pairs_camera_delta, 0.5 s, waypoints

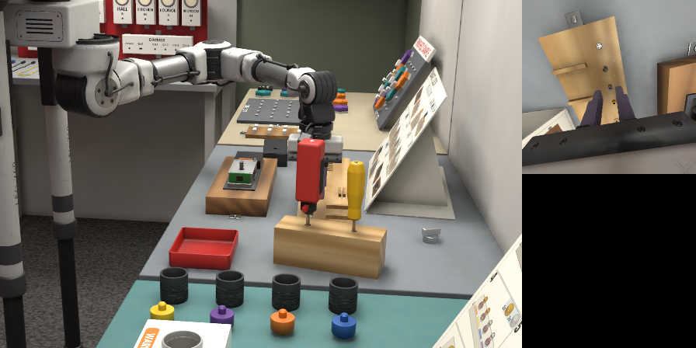R 111 39 1610, -2 96 29, -100 -4 8, 23. Base. Camera 1405, 2 -96 -28

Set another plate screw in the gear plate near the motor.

position x=-2 y=+17 z=+4 rotation rx=-0.1 ry=+0.0 rz=-0.2 | base forward=+0 left=+0 turn_left=+0.0
